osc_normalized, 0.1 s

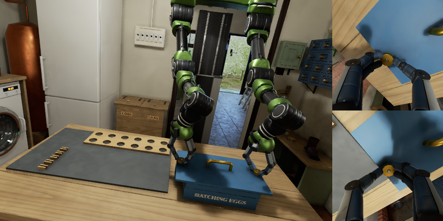R 646 -144 104, 8 13 -99, 47 87 15, 21, tips 0 -19 144, 12 19 146, -12 20 146. L 654 152 104, 11 11 -99, -67 -72 -15, 21, tips 0 19 145, 12 -18 146, -12 -19 146. Base. Camera 1277 -205 501, -95 -3 -32, -7 99 12

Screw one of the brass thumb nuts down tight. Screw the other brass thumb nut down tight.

[-0.004, 0.001, 0.000, 0.007, -0.002, -0.353, 0.90, 0.000, 0.000, 0.000, 0.000, 0.000, 0.000, 0.000, 0.000, 0.000, 0.002, 0.002, -0.001, -0.003, -0.006, -0.345, 0.90, 0.000, 0.000, 0.000, 0.000, 0.000, 0.000, 0.000, 0.000, 0.000, 0.000, 0.000, 0.000]
